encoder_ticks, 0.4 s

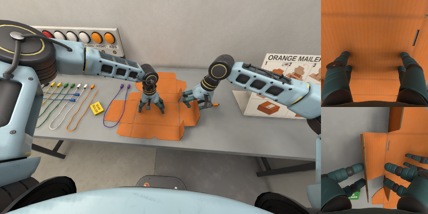R joints 86 48 -86 106 93 -82 -32, 461 -132 76, 1 20 -98, 0 98 20, 36, tips 19 -26 110, 19 26 111, -19 26 111, -19 -26 110. L joints 113 17 -130 93 -65 58 151, 477 75 15, 0 -1 -100, 0 100 -1, 111, tips 19 65 132, 19 -63 132, -19 -63 132, -19 65 131. Torso joints 669. Base. Head 4 53. Camera 124 5 501, 60 4 -80, 6 -100 0
3022,2591,1073,3253,3110,1117,1683,36,19,-26,110,19,26,111,-19,26,111,-19,-26,110,3333,2240,567,3101,1304,2709,3763,111,19,65,132,19,-63,132,-19,-63,132,-19,65,131,669,0,0,2048,2089,2650

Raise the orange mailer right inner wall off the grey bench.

3064,2440,1077,3191,3128,1100,1775,36,19,-25,111,19,26,111,-19,26,111,-19,-26,111,3322,2230,560,3092,1297,2701,3766,112,19,63,133,19,-68,130,-19,-68,130,-19,60,133,668,0,0,2048,2090,2650
